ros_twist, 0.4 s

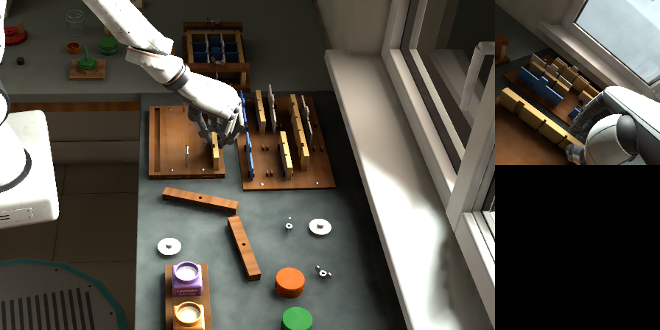R 553 64 47, 3 -2 -100, 99 -16 4, 6, tips 22 52 176, 34 80 178, 8 79 177, -14 61 80, -31 60 72. Base. Camera 195 -1233 1131, 24 72 -65, 96 -28 5

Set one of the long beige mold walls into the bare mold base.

twist: {linear: {x: 0.000, y: 0.000, z: 0.000}, angular: {x: 0.00, y: 0.00, z: 0.00}}
gripper: {position: 0.003}
thumb: {thumb_x: -0.007, thumb_y: -0.067, thumb_z: 0.024}
index: {index_x: 0.006, index_y: 0.031, index_z: 0.011}
middle: {middle_x: 0.002, middle_y: 0.037, middle_z: 0.017}
ring: {ring_x: 0.000, ring_y: 0.000, ring_z: 0.000}
little: {little_x: 0.000, little_y: 0.000, little_z: 0.000}
cmd_vel: {linear: {x: 0.000, y: 0.000}, angular: {z: 0.000}}
